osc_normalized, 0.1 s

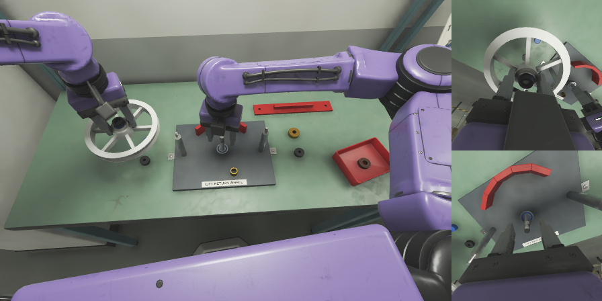R 431 -50 96, 0 0 -100, -35 -94 0, 52. L 455 194 180, 0 0 -100, 29 -96 0, 47. Base. Head -9 61. Camera 115 -10 596, 48 -8 -87, -16 -99 0

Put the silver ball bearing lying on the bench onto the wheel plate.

[-0.053, -0.017, 0.037, 0.000, 0.000, 0.000, -0.10, 0.000, 0.000, 0.000, 0.000, 0.000, 0.000, 0.22, 0.000, 0.000, 0.000, 0.000, 0.000]
